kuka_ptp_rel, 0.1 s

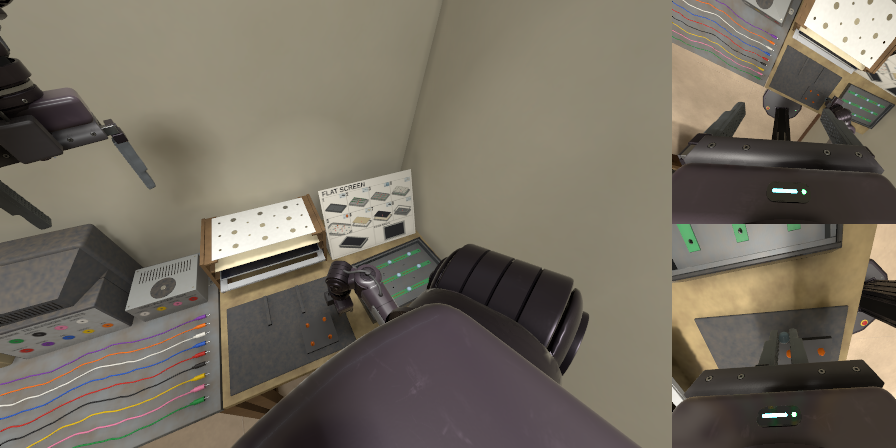R joints -18 -3 19 105 -49 -86 -38, 333 -275 55, 0 0 -100, -93 38 0, 15. L joints 148 -6 -134 68 -77 71 147, 512 25 603, 0 0 -100, 0 -100 0, 110. Torso joints 921. Base. Head -43 47. Camera 114 -55 806, 50 -46 -73, -68 -73 0

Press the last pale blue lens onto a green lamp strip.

R: PTP_REL {A1 0.79, A2 -1.54, A3 5.24, A4 0.01, A5 -2.03, A6 -0.17, A7 -3.40}
R: GRIP(0.4)
L: PTP_REL {A1 -0.03, A2 -0.03, A3 -0.06, A4 -0.05, A5 0.02, A6 0.03, A7 -0.03}
